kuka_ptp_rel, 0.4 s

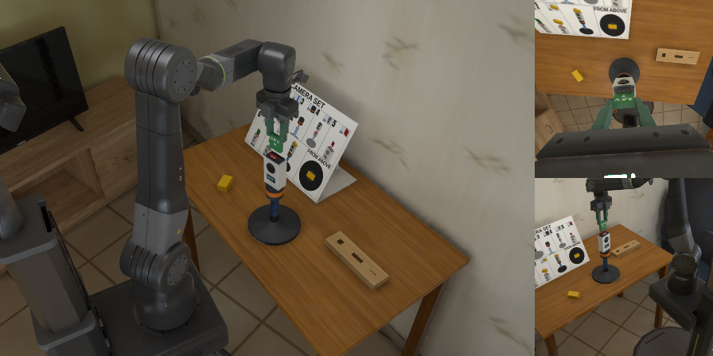R joints -33 23 80 0 77 16, 480 200 363, 0 0 -100, 29 -96 0, 39. Torso joints 440. Base. Camera -45 -709 1165, 35 65 -68, 88 -48 0

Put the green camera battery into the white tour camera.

PTP_REL {A1 -0.09, A2 0.53, A3 0.80, A4 0.00, A5 -1.32, A6 0.08}
GRIP(29.3)
